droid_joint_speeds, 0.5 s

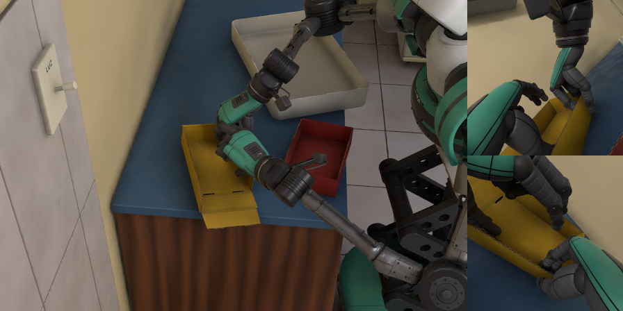R joints 78 41 -72 116 40 -80 61, 533 -61 15, 0 0 -100, 99 17 0, 0, tips 14 38 124, 23 49 124, 6 50 123, -10 43 56, -22 42 51. L joints 28 35 -26 117 68 -30 -27, 544 21 61, 44 -56 -70, -43 55 -71, 75, tips 13 -2 124, 23 -92 125, 6 -92 125, -10 -40 66, -22 -39 60. Torso joints 146. Base. Camera 554 1113 981, -1 -76 -65, -100 2 -1

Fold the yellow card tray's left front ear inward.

[0.00, 0.00, 0.00, 0.00, 0.00, 0.00, 0.00, 1.00, 0.000, 0.000, 0.000, 0.000, 0.000, 0.000, 0.000, 0.000, 0.000, 0.000, 0.000, 0.000, 0.000, 0.000, 0.000, 0.02, 0.21, 0.21, -0.27, 0.71, 0.00, -0.54, 0.33, 0.001, -0.008, 0.000, 0.000, 0.006, 0.000, 0.000, 0.009, 0.000, 0.000, -0.001, 0.001, 0.001, 0.000, -0.002, 0.000, 0.000, 0.000, 0.000]
